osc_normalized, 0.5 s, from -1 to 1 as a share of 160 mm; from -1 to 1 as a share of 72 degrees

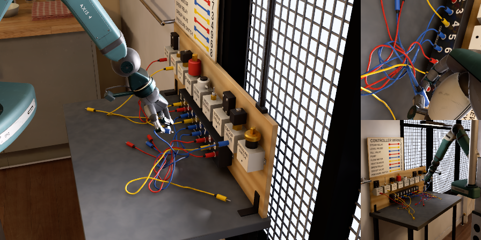R 529 136 153, 41 -46 -79, 25 89 -39, 0, tips 17 35 106, 19 56 108, 7 45 63. Base. Camera 722 -908 808, -12 86 -50, 99 14 0

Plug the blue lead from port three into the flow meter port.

[-0.031, 0.666, 0.102, -0.140, 0.012, 0.396, 1.00, 0.000, 0.000, 0.000, 0.000, 0.000, 0.000, 0.000, 0.000, 0.000, 0.000, 0.000, 0.000]
